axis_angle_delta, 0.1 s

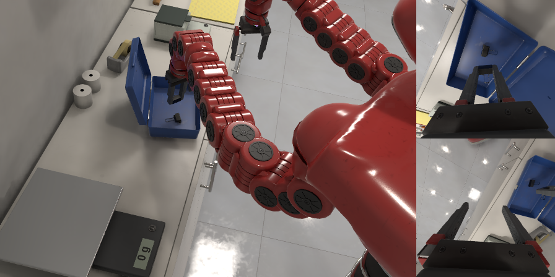R 698 -134 225, 0 0 -100, 38 93 0, 80. L 750 92 90, 16 -4 -99, 0 100 -4, 31. Camera -160 711 1119, 51 -44 -74, -55 -83 11

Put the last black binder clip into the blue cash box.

right position: 0.0 0.0 0.0; rotation: -0.36 0.91 0.20 0.1
left position: 2.5 -1.1 -4.3; rotation: 0.17 -0.68 -0.72 7.7; gripper: 0.0
